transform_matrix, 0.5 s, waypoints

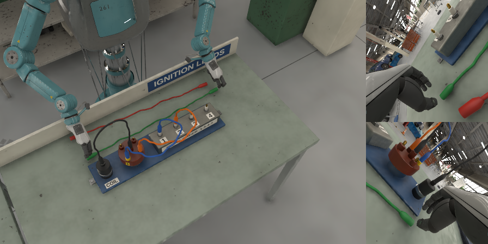R 540 -392 68, 20 -17 -96, 98 1 20, 25, tips 15 26 125, 21 66 126, 4 67 125. L 532 308 63, 7 24 -97, -100 0 -7, 30, tips 15 -25 125, 22 -69 126, 4 -69 125. Base. Camera 1339 -439 1390, -45 30 -84, 54 84 2
right matrix: 0.020 0.979 0.202 0.540 0.986 0.015 -0.169 -0.392 -0.168 0.202 -0.965 0.068; gripper: 0.025; thumb: 0.015 0.026 0.125; index: 0.021 0.066 0.126; middle: 0.004 0.067 0.125
left matrix: 0.016 -0.998 0.065 0.532 -0.971 0.000 0.241 0.308 -0.240 -0.067 -0.968 0.063; gripper: 0.030; thumb: 0.015 -0.025 0.125; index: 0.022 -0.069 0.126; middle: 0.004 -0.069 0.125
base: 0.000 0.000 0.000

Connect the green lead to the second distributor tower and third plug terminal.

right matrix: 0.003 0.979 0.205 0.540 0.986 0.031 -0.165 -0.379 -0.167 0.203 -0.965 0.039; gripper: 0.017; thumb: 0.015 0.031 0.125; index: 0.021 0.060 0.126; middle: 0.004 0.063 0.125
left matrix: 0.017 -0.998 0.065 0.532 -0.971 -0.001 0.241 0.305 -0.240 -0.067 -0.968 0.060; thumb: 0.015 -0.024 0.125; index: 0.022 -0.070 0.126; middle: 0.004 -0.070 0.125
